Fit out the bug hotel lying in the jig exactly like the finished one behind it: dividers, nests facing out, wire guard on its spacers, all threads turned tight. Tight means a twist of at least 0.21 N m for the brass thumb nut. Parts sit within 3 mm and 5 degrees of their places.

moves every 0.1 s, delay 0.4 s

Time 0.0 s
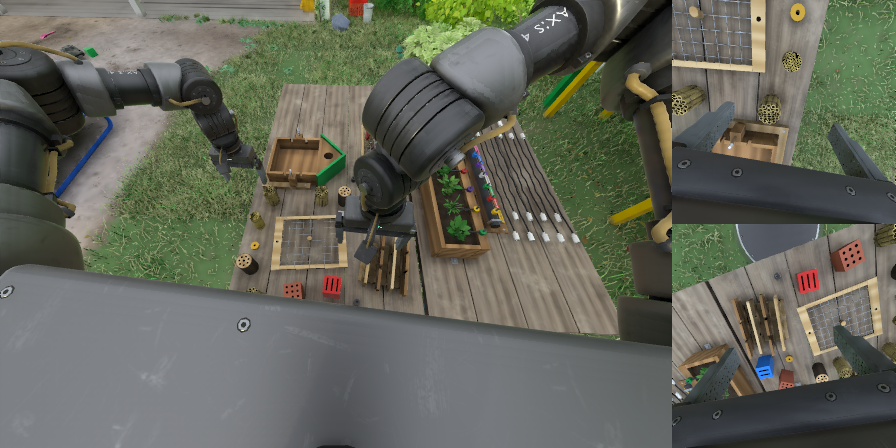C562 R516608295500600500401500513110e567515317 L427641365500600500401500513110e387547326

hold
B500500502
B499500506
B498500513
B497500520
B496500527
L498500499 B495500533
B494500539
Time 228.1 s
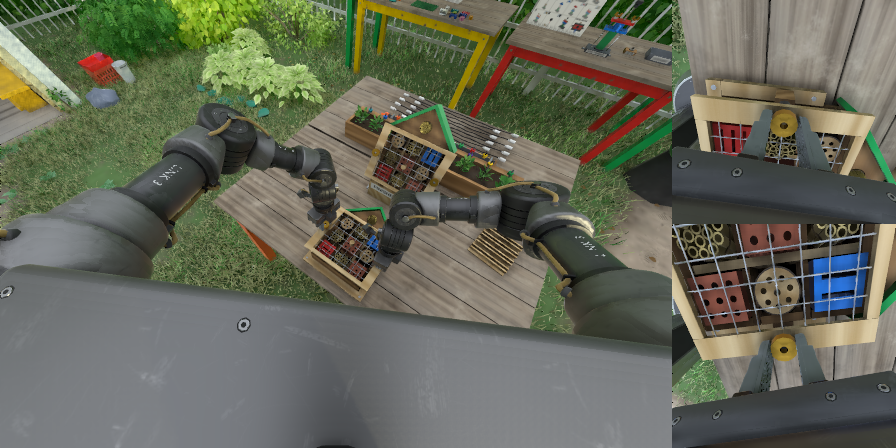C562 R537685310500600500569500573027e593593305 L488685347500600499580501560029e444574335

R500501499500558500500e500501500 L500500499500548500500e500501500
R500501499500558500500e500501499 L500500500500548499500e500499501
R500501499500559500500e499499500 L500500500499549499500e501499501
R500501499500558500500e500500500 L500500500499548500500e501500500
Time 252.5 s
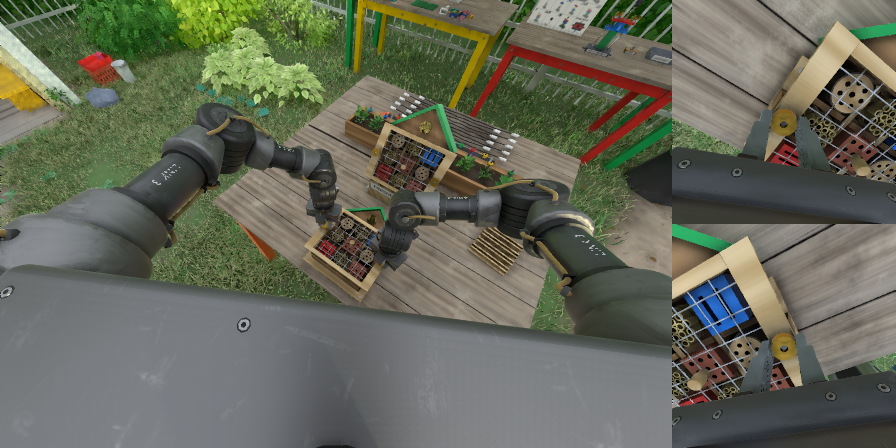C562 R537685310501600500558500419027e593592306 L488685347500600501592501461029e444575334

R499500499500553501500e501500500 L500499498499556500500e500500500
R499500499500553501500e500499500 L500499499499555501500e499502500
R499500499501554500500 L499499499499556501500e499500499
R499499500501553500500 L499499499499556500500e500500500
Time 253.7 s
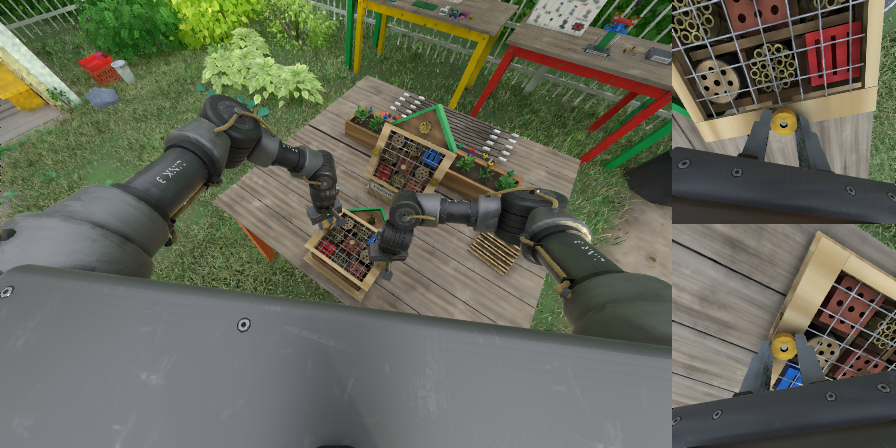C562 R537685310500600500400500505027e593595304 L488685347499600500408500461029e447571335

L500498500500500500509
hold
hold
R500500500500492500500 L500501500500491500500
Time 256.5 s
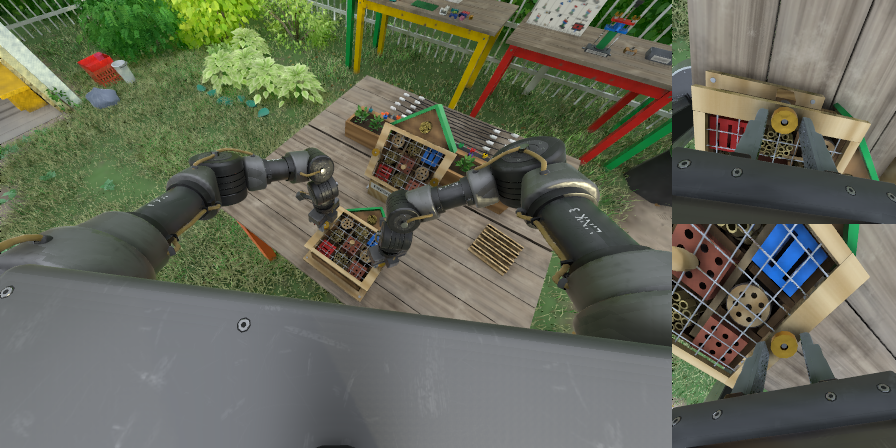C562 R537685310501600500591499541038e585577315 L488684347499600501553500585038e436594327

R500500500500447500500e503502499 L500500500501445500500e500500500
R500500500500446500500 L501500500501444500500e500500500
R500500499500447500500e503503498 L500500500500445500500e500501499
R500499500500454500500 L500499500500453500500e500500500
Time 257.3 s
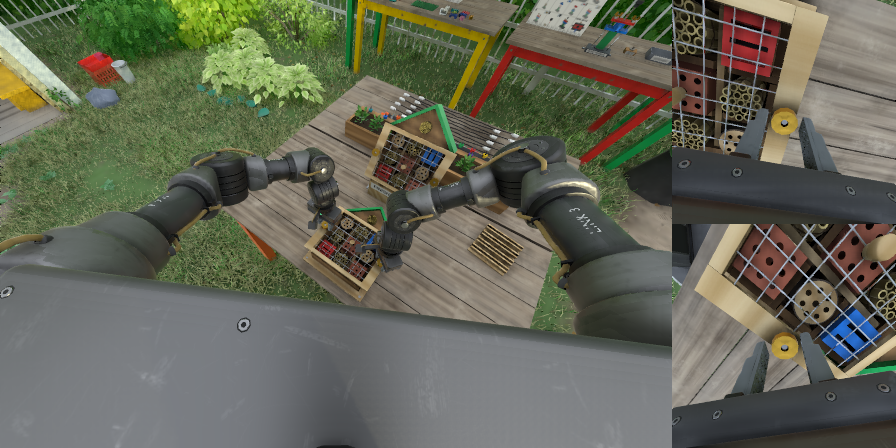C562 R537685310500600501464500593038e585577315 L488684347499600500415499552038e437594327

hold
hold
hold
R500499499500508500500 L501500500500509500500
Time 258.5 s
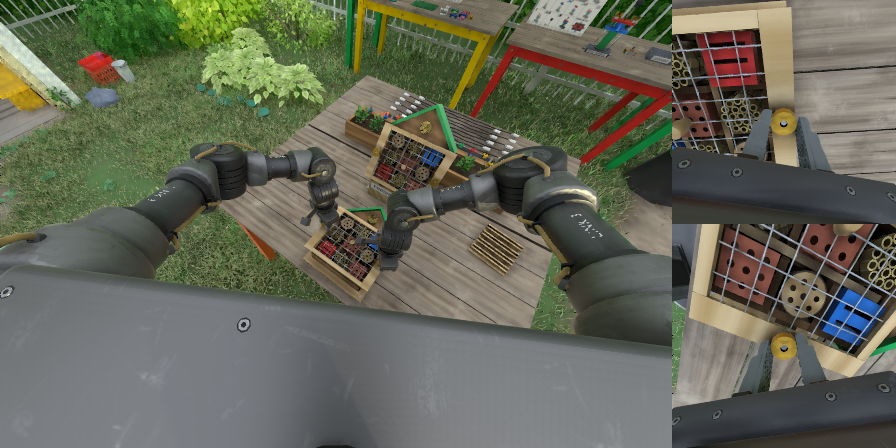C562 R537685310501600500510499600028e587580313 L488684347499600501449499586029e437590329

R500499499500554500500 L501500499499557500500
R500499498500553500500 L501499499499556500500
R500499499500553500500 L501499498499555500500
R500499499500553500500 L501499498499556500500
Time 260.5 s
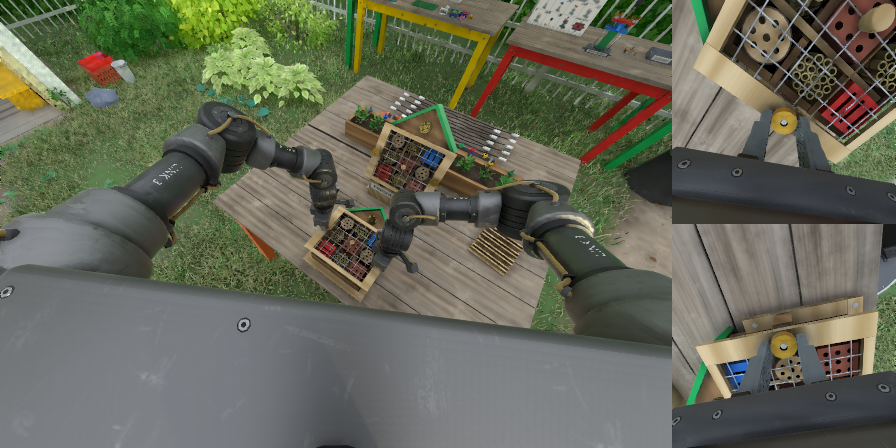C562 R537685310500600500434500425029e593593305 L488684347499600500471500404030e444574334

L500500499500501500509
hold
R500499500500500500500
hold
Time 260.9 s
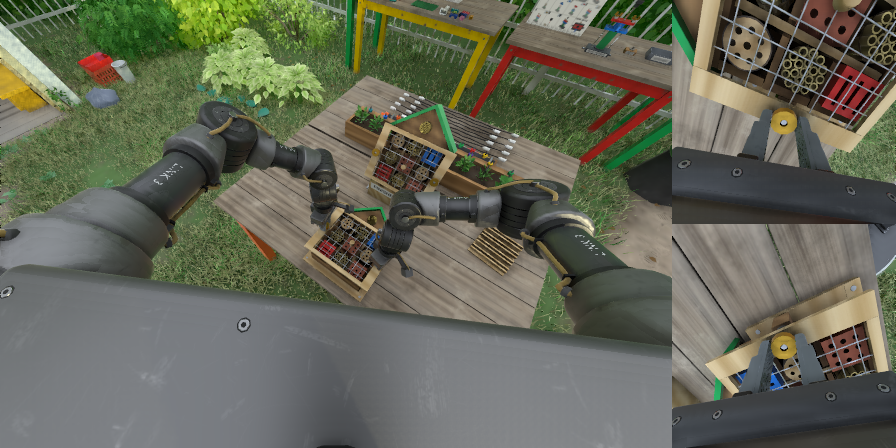C562 R537685310500600500424500435027e593592306 L488684347499600500456500410029e445574334

L500499500500497500500
R500500500500499500479 L500499500500493500479
L500500500500493500500
hold
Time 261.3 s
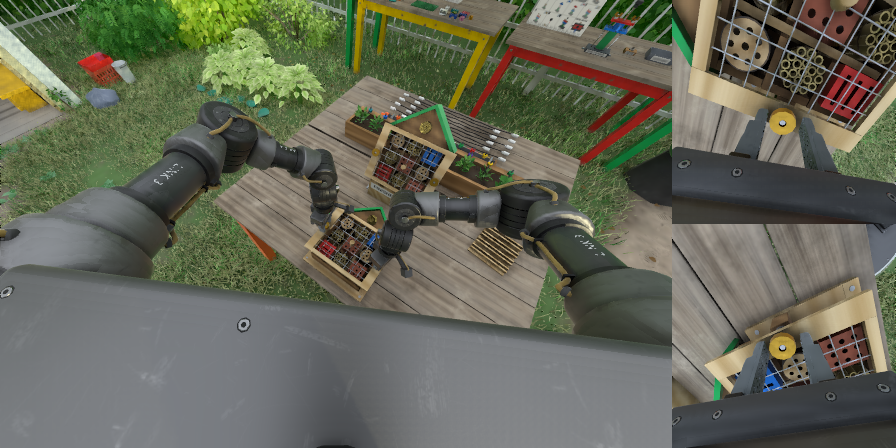C562 R537685310500600500423500436038e593592306 L488685347499600500455500411038e445574335

hold
hold
hold
R499500499500522500500 L499500499500522500500e500500500
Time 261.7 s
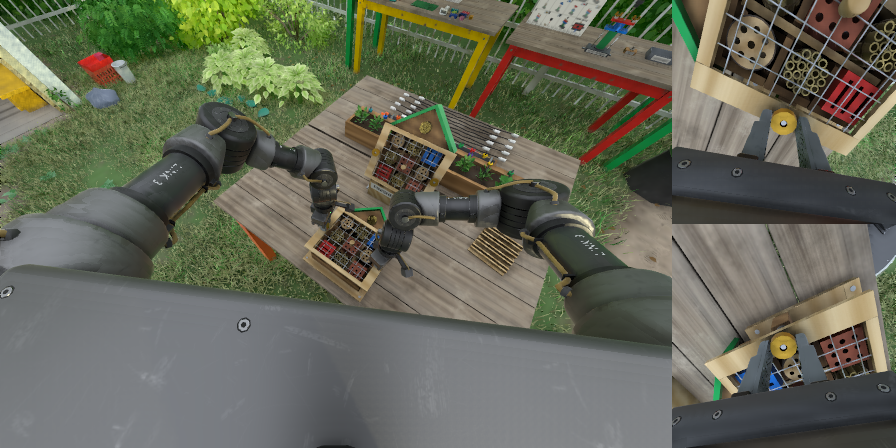C562 R537685310500600500424500435027e593592306 L489684347499600500462500408029e444574334

R499500499500544500500 L499500499500544500500
R500500499500556500500 L500500499500555500500
R500500499500554501500e503510493 L500500499499552500500
R499500499500535501500 L500500499499533500500
R499500499500515500500
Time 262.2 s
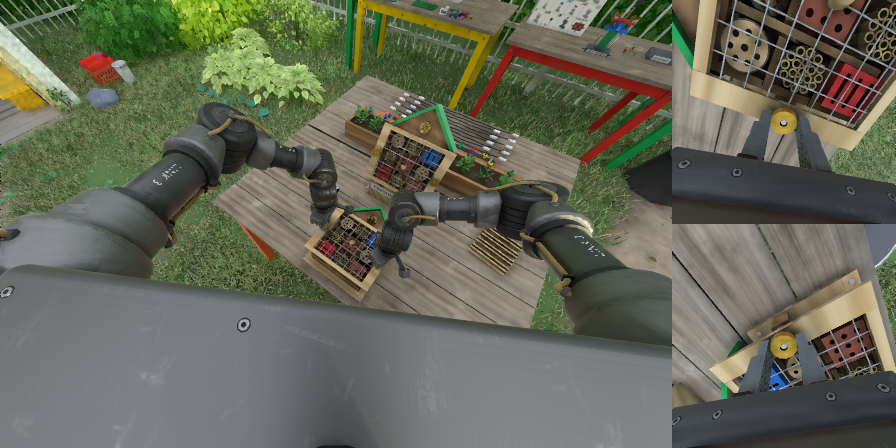C562 R537685310501600500409501458030e593594305 L488684347499600500437500422029e445574334

L500499500500503500500
hold
hold
hold
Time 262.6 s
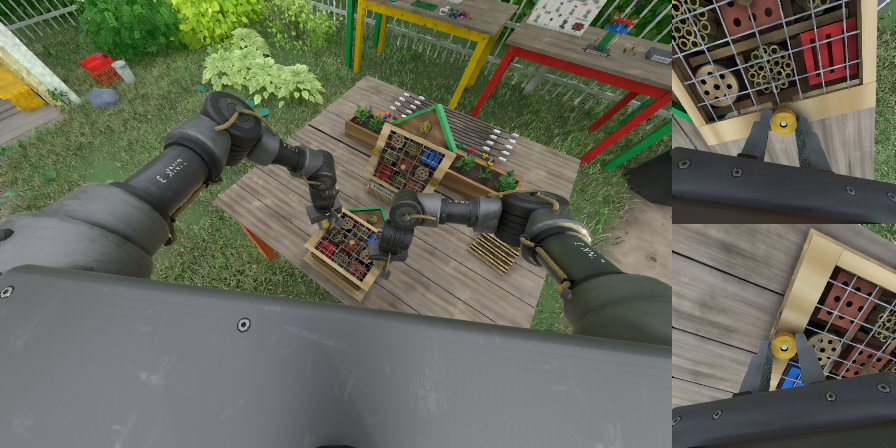C562 R537685310500600500400500507027e593596303 L488684347499600500408499461029e447570335

L500500500
L500500501
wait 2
R500500500500500500511 L500501501500501500510
L500501501500501500509
hold
L500500500
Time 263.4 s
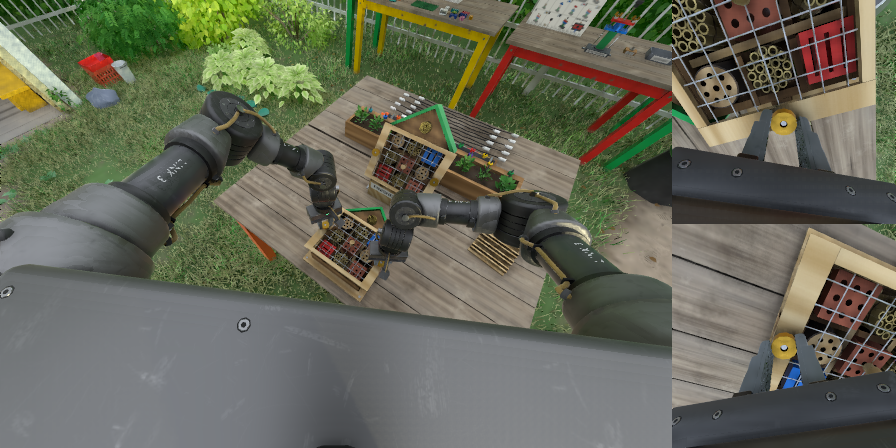C561 R537685310500600500400500508027e593596303 L488684347499600500408499461029e448570335

hold
hold
hold
hold
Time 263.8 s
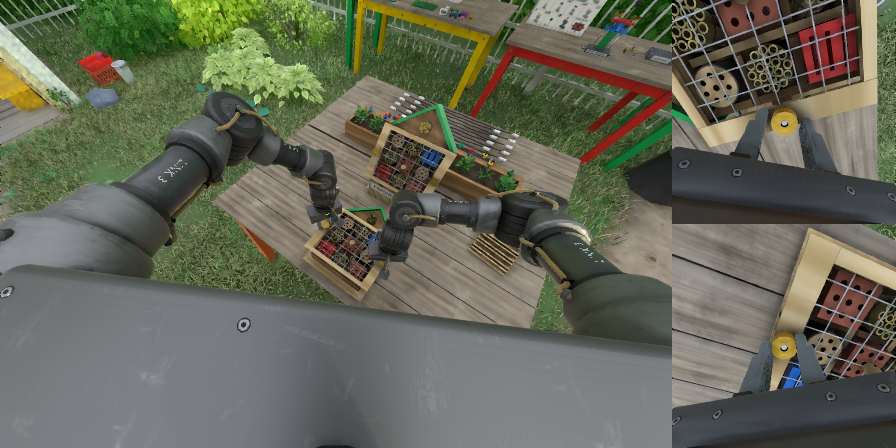C562 R537685310500600500400500508027e594596303 L488685347499600500408499462038e448570335

R502494500500499500500 L497493500500499500500
R505483500500496500500e505481509 L493482502500498500500
R512475501500491500500e512467514 L483472506500496500500e475480507
R522474501500485500500e520461512 L468468510500494500500e463475507
R531476501500482500500e528467503 L456468513500492500500
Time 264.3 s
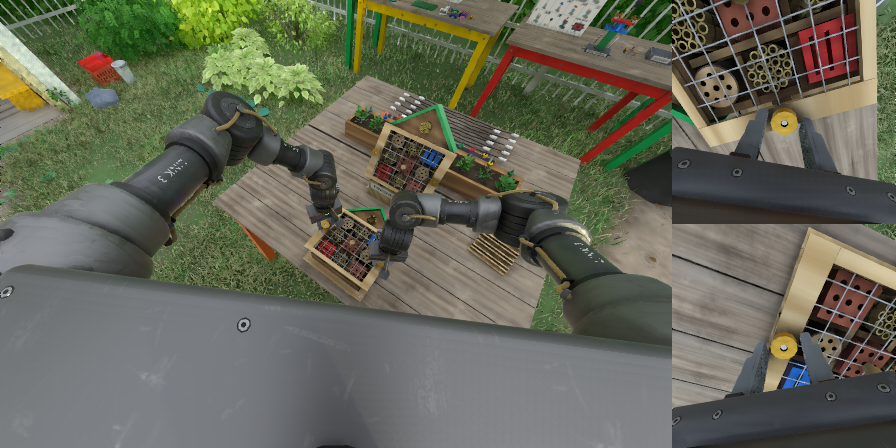C562 R537685310500600500400500508038e594596303 L488684347499600500408499462038e448570335

R534477502499482500500e533472496 L452470515500492500500
R536479502499482500500 L457478513500493500500
R537481502500481500500 L467490510500495500500
R534486501500483500500 L479498506500496500500
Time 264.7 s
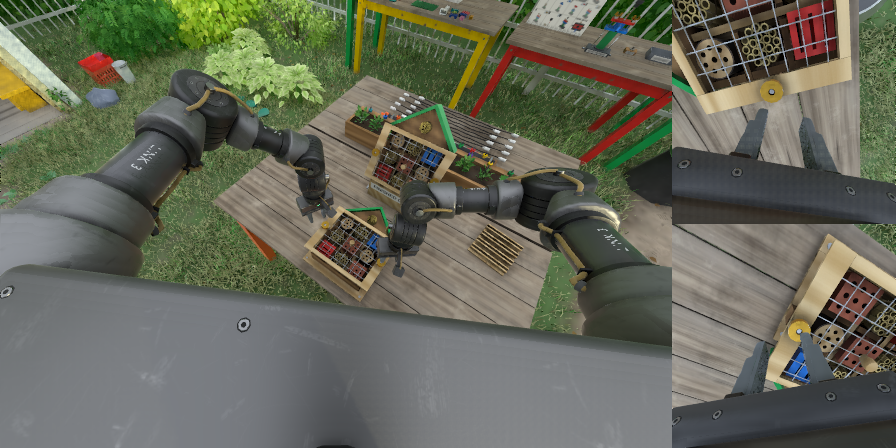C562 R546674310500600501401500489038e602582307 L477672351500600500411500454038e434559338

R528494501500486500500 L491500503
R518499502500491500500 L498500501
R509501501
hold
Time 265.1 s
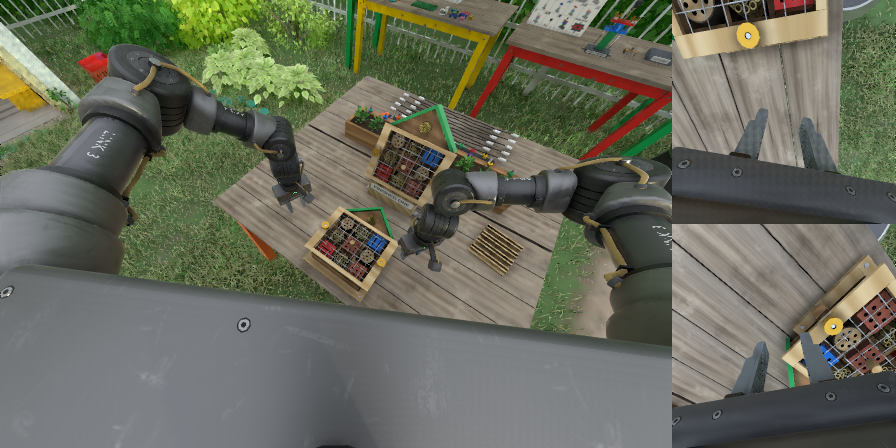C562 R559667311500600500406500466038e612575304 L463666355500600500415500448038e423554338

hold
hold
R499500499500499500500
hold
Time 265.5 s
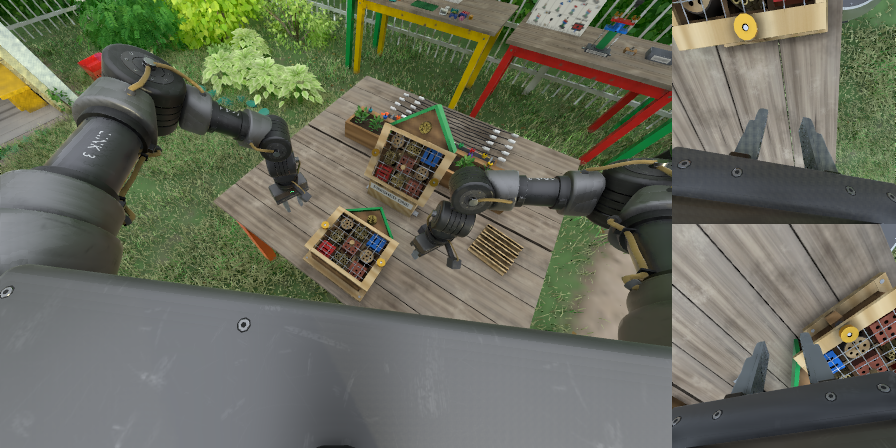C562 R565666312499600500410500456038e619573300 L462666355500600500415500447038e420554338

R500500500
hold
L500501500
hold
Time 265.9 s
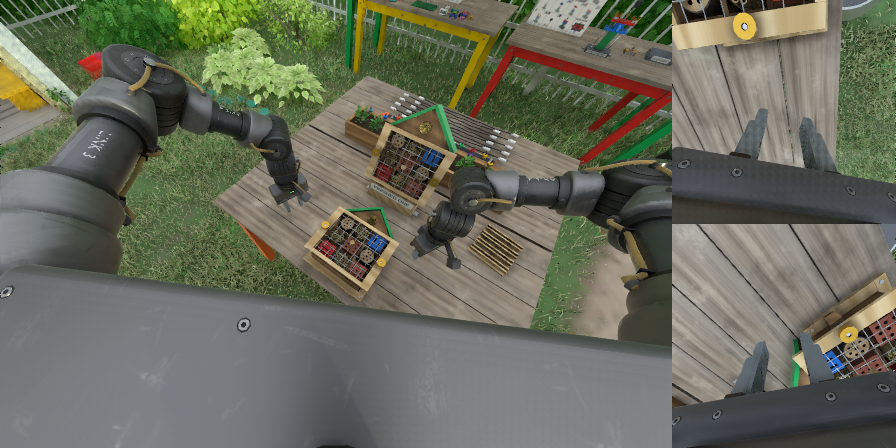C562 R565666311500600500411500455038e619573300 L462666355500600500415500447038e421554338

hold
hold
hold
hold
hold
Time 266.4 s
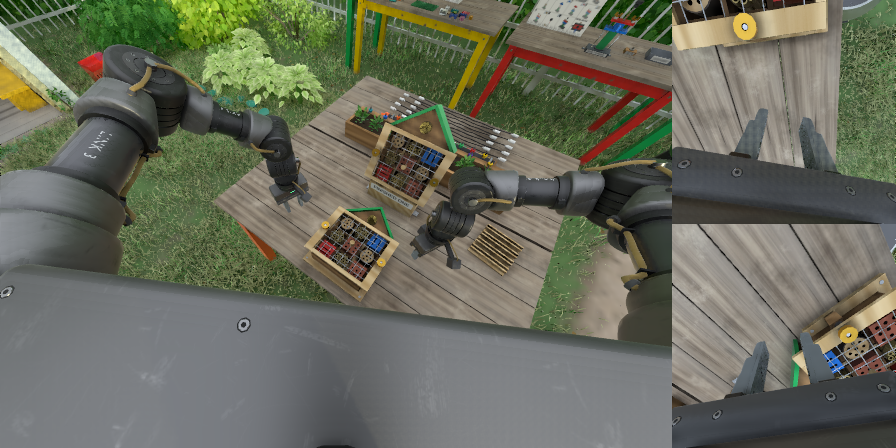C562 R565666311500600500411500455038e619573300 L462666355500600500415500447038e421554338

hold
hold
hold
hold
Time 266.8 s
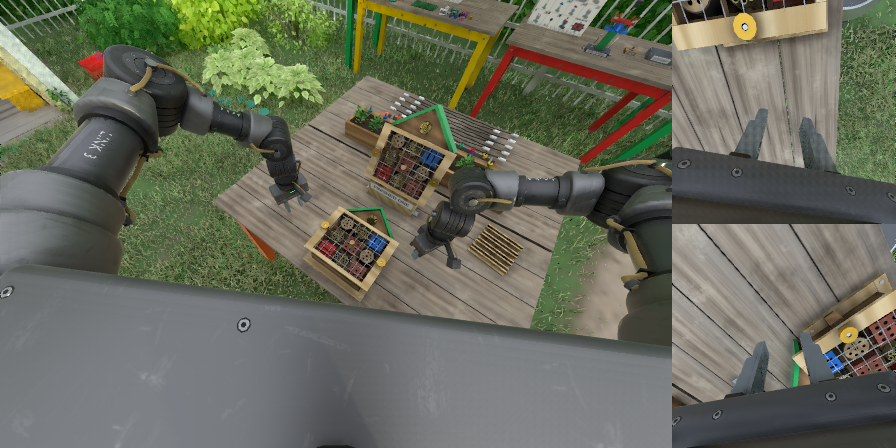C562 R565666312500600500411500455038e619573300 L462666355500600500415500447038e421554338

hold
hold
hold
hold
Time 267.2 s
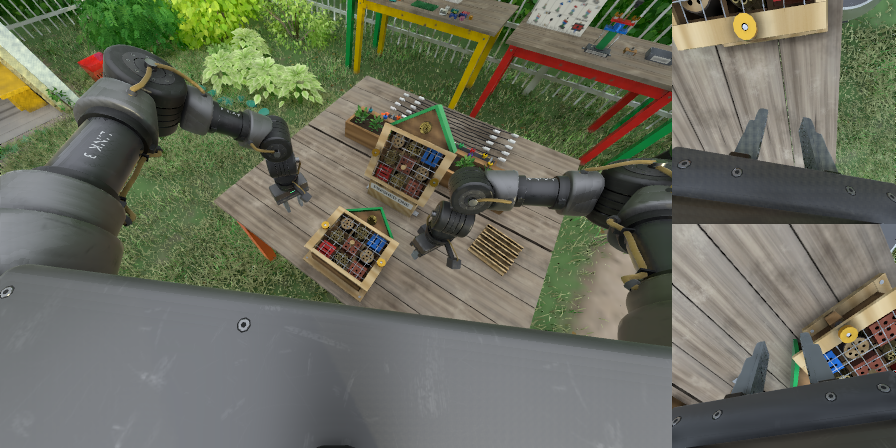C562 R565666311500600500411500455038e619573300 L462666355500600500415500447038e421554338

done
